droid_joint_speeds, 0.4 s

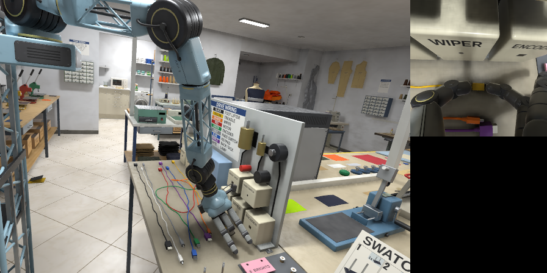R joints 46 89 18 88 4 -21 39, 693 -325 17, 46 -11 -88, -6 -99 9, 28, tips 0 -26 158, 30 123 159, 0 25 160, -30 125 157. Torso joints 948. Base. Camera 230 -982 565, 43 87 -24, 90 -41 11

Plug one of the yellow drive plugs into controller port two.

[0.01, 0.00, 0.00, 0.00, 0.00, 0.00, 0.00, 0.88, 0.000, 0.011, -0.002, 0.000, 0.000, 0.000, 0.000, -0.003, 0.002, 0.000, 0.000, 0.000, 0.000, 0.000, 0.000, 0.000]
